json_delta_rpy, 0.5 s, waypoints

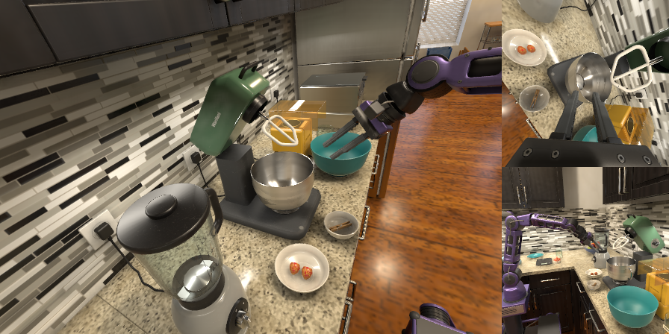R 595 -139 284, 71 6 -70, 63 -49 60, 26. Camera 482 400 601, 48 -69 -54, -86 -48 -16

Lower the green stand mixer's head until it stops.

{"arm": {"position": {"x": 80.5, "y": -9.2, "z": 169.2}, "rotation": {"roll": -24.0, "pitch": -24.9, "yaw": 12.9}}}
